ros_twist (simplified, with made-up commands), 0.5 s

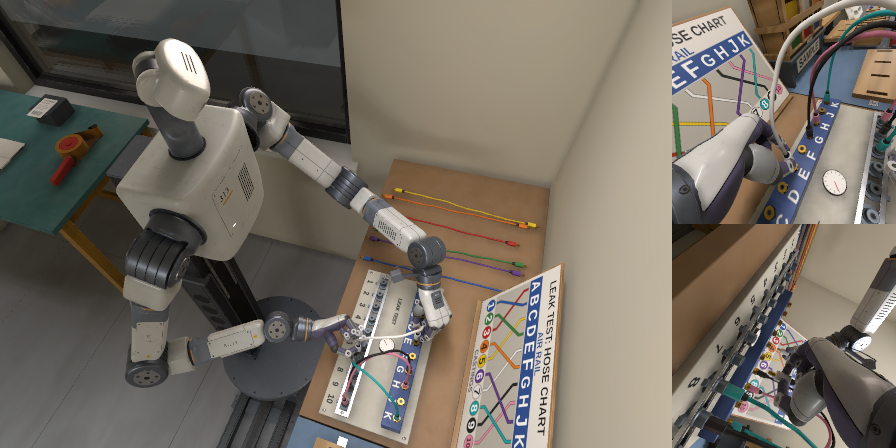R 458 -164 93, 88 -38 -28, 40 92 0, 1, tips 18 35 106, 18 58 108, 7 45 63, -10 43 56, -22 42 51. L 590 -86 101, -26 -28 -93, -74 67 0, 2, tips 17 -36 124, 16 -60 125, 7 -45 63, -11 -43 56, -22 -42 51. Base. Camera 602 -540 1203, -24 54 -81, 95 30 -8

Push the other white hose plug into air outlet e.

right_twist: {linear: {x: 0.006, y: -0.003, z: -0.051}, angular: {x: 0.00, y: 0.00, z: -0.01}}
right_gripper: {position: 0.000}
right_thumb: {thumb_x: 0.000, thumb_y: 0.000, thumb_z: 0.000}
right_index: {index_x: 0.000, index_y: 0.000, index_z: 0.000}
right_middle: {middle_x: 0.000, middle_y: 0.000, middle_z: 0.000}
right_ring: {ring_x: 0.000, ring_y: 0.000, ring_z: 0.000}
right_little: {little_x: 0.000, little_y: 0.000, little_z: 0.000}
left_twist: {linear: {x: -0.001, y: 0.000, z: -0.015}, angular: {x: 0.00, y: 0.00, z: 0.00}}
left_gripper: {position: 0.000}
left_thumb: {thumb_x: -0.003, thumb_y: 0.001, thumb_z: 0.001}
left_index: {index_x: 0.000, index_y: 0.000, index_z: 0.000}
left_middle: {middle_x: 0.000, middle_y: 0.000, middle_z: 0.000}
left_ring: {ring_x: 0.000, ring_y: 0.000, ring_z: 0.000}
left_little: {little_x: 0.000, little_y: 0.000, little_z: 0.000}
cmd_vel: {linear: {x: 0.000, y: 0.000}, angular: {z: 0.000}}
